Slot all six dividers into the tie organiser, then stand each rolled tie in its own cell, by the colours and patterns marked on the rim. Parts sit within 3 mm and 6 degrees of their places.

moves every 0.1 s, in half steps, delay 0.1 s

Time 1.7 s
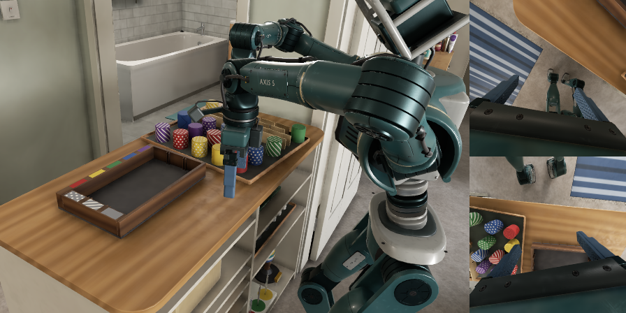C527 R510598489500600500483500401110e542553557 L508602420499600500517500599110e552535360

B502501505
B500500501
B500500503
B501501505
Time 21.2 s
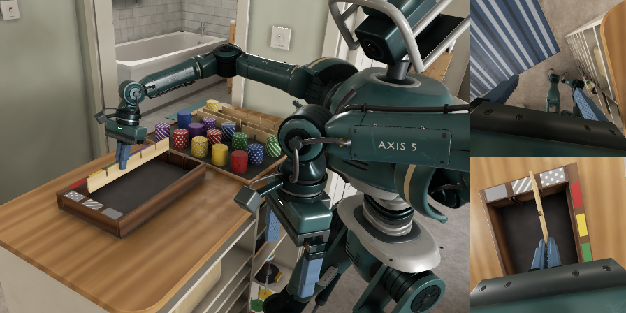C527 R428640493485595473413500549003e500571545 L528602363499600500468500595110e595535331

R498510503
R499512502
R500514500
R500514500
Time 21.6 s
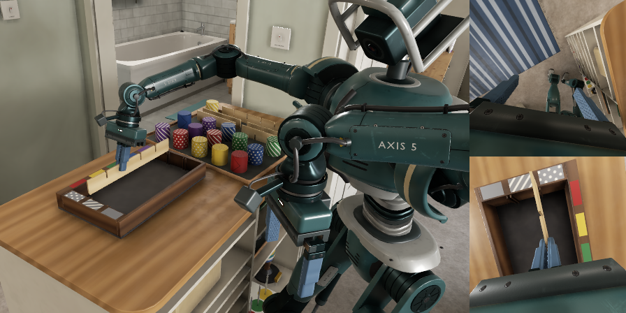C527 R428642494485595474413499549003e500573544 L528602363499600500468500595110e595535331

R500512500
R500512500
hold
R500502500
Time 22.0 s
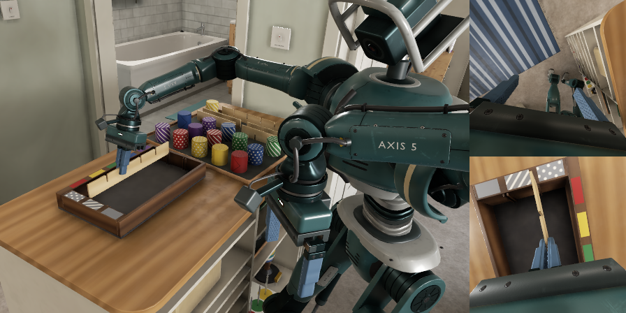C527 R428645494485595474413499549003e500574544 L528602363499600500468500595110e595535331

hold
hold
R500510500
R500522500
R500528500
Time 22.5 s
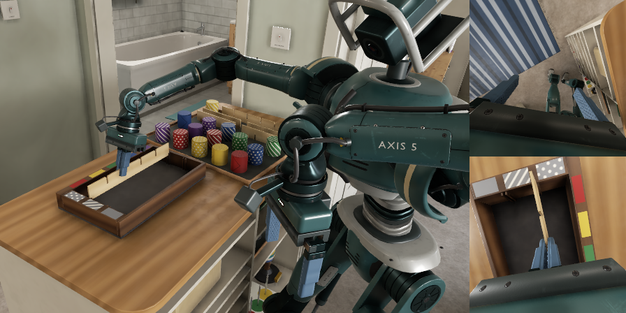C527 R427648494485595474413499549003e500574544 L528602363499600500468500595110e595535331

R500528500
R500526500
R500524500
R500520500
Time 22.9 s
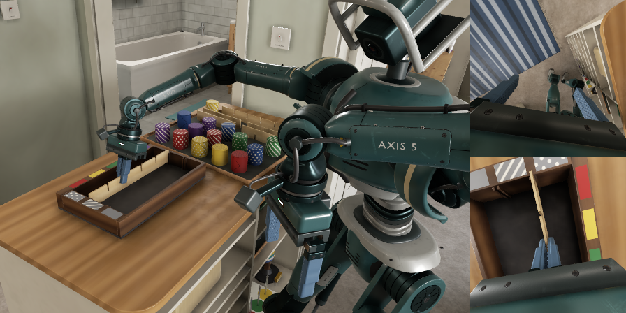C527 R427654494485595474413499549003e499577543 L528602363499600500468500595110e595535331

R500514500
hold
R500502500
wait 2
R500502500500500500513
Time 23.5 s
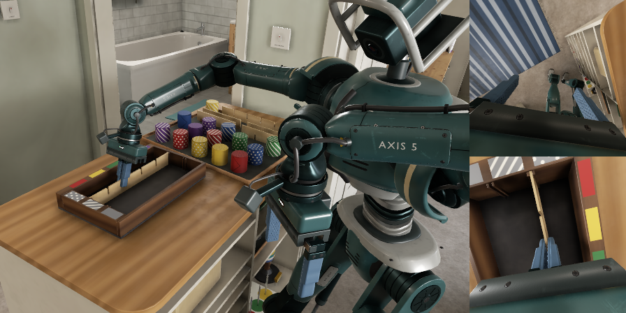C527 R427655494485595474413499549003e499578542 L528602363499600500468500595110e595535331

hold
hold
hold
hold
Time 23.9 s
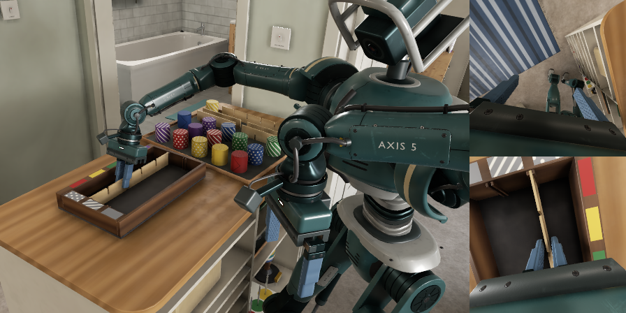C527 R427655494485595474413499549016e499578542 L528602363499600500468500595110e595535331

hold
hold
hold
hold
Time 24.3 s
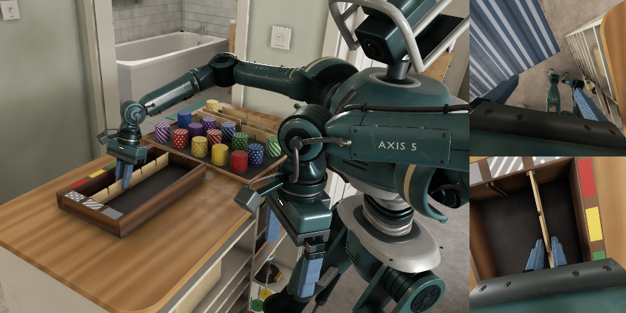C527 R427655494485595474413499549016e499578542 L528602363499600500468500595110e595535331

hold
hold
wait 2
R500478500
R502454501
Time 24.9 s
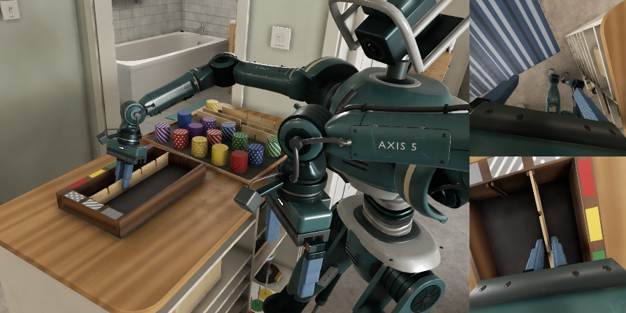C527 R427653494485595474413499549016e499577543 L528602363499600500468500595110e595535331

R506430509500502500500
R514420519500506500500
R530426542501514498500
R549446567502524497500e556474568
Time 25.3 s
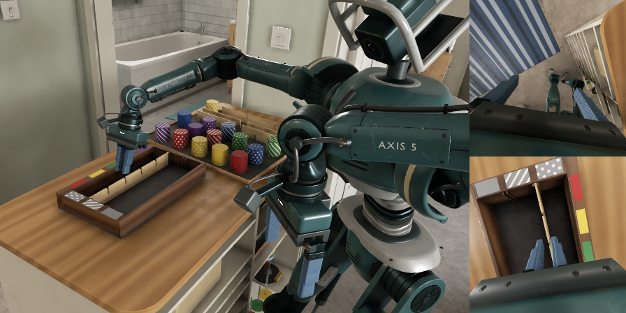C527 R431638498483595475415499553016e504571550 L528602363499600500468500595110e595535331

R562472587502530497500e572486579
R570492597501532498500e581506580
R573502599502534497500e587522575
R576500603502536497500e596528569
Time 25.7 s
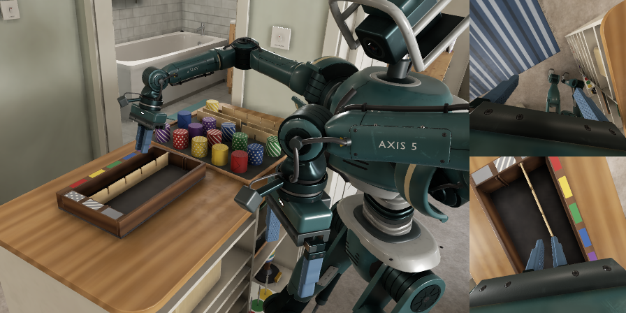C527 R445634519480596481430499572016e521571567 L528602363499600500468500595110e595534331

R575500600502534497500
R575502600502534497500
R574502602502534497500
R574500602502534497500e599548528
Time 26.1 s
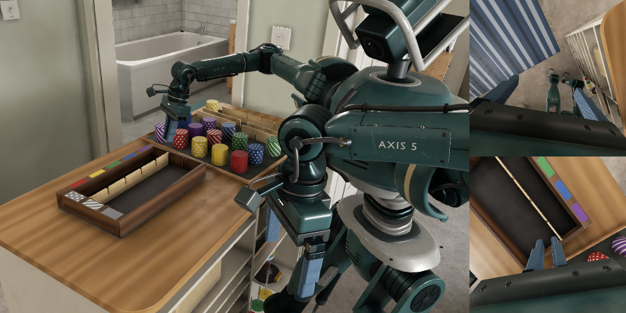C527 R461634541477596488451500587016e543580578 L528602363499600500468500595110e595534331

R575500600502534494500e596550518
R575502600502534494500e590544509
R574502602501534496500e587538503
R577500604502534497500e586532497
